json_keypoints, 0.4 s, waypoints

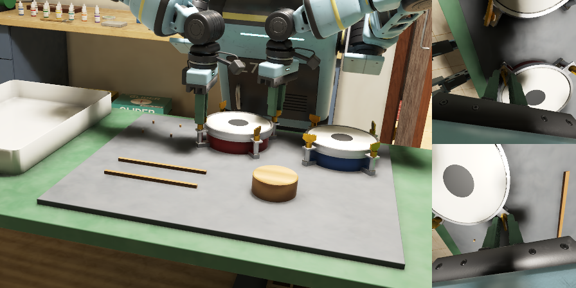R 455 -109 87, 0 0 -100, 100 4 0, 15. L 334 48 89, -1 1 -100, 92 -40 -1, 19. Base. Camera 1582 205 489, -90 -22 -37, -25 97 5
{"right": {"points": [455.1, -108.8, 206.9, 436.9, -109.5, 87.0, 472.4, -108.3, 86.8]}, "left": {"points": [334.8, 47.1, 209.4, 351.9, 40.1, 89.2, 316.5, 55.5, 89.5]}, "base": [0.0, 0.0, 0.000]}

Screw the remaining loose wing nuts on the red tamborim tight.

{"right": {"points": [455.1, -108.0, 207.1, 422.2, -121.5, 87.4, 486.9, -96.6, 86.9]}, "left": {"points": [334.8, 47.3, 209.5, 342.0, 41.4, 89.4, 326.9, 55.0, 89.6]}, "base": [0.1, 0.0, 0.000]}
